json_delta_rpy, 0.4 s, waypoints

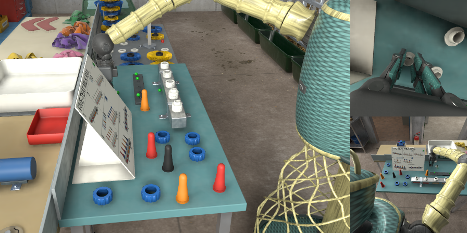R 908 -296 40, 0 0 -100, 13 -99 0, 22. Base. Camera 639 1053 717, -1 -87 -50, -100 1 2

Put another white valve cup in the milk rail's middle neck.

{"arm": {"position": {"x": -8.8, "y": -2.5, "z": 14.4}, "rotation": {"roll": 0.0, "pitch": 0.0, "yaw": 0.1}, "grip": 0.14}}
